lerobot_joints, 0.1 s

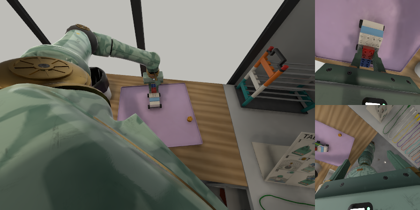R joints 128 34 -97 105 -98 116 -148, 391 -130 521, 0 0 -100, 0 -100 0, 110. L joints 68 68 -96 90 99 -71 98, 410 436 121, 1 -1 -100, -79 61 -1, 30. Torso joints 419. Base. Head 47 56. Camera 89 52 684, 38 41 -83, 73 -68 0
{"right_j1.pos": 128.0, "right_j2.pos": 33.9, "right_j3.pos": -97.1, "right_j4.pos": 105.0, "right_j5.pos": -98.2, "right_j6.pos": 116.4, "right_j7.pos": -148.3, "right_grip.pos": 100, "left_j1.pos": 68.2, "left_j2.pos": 67.8, "left_j3.pos": -95.7, "left_j4.pos": 90.3, "left_j5.pos": 99.0, "left_j6.pos": -71.2, "left_j7.pos": 97.6, "left_grip.pos": 28, "t1.pos": 419.1, "forward.pos": 0.0, "left.pos": 0.0, "turn_left.pos": 0.0, "pan.pos": 47.3, "tilt.pos": 56.2}

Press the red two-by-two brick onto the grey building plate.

{"right_j1.pos": 128.0, "right_j2.pos": 33.8, "right_j3.pos": -97.2, "right_j4.pos": 104.9, "right_j5.pos": -98.2, "right_j6.pos": 116.4, "right_j7.pos": -148.3, "right_grip.pos": 100, "left_j1.pos": 68.0, "left_j2.pos": 67.6, "left_j3.pos": -95.7, "left_j4.pos": 89.8, "left_j5.pos": 99.5, "left_j6.pos": -71.1, "left_j7.pos": 97.0, "left_grip.pos": 18, "t1.pos": 419.0, "forward.pos": 0.1, "left.pos": -0.1, "turn_left.pos": 0.0, "pan.pos": 47.4, "tilt.pos": 56.2}
